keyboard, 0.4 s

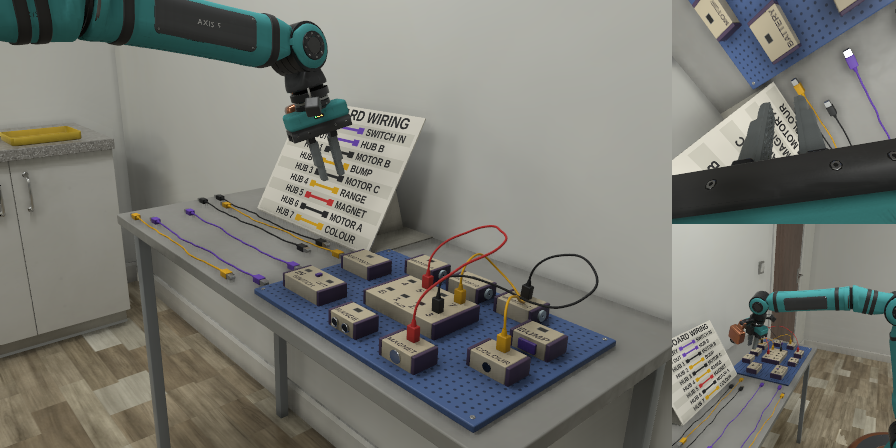R -8 252 1079, 27 96 1, -92 26 -29, 22. Camera 1199, 0 31 95, 100 0 0

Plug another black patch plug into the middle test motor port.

> a15 f42 w63 k13 q10 j1
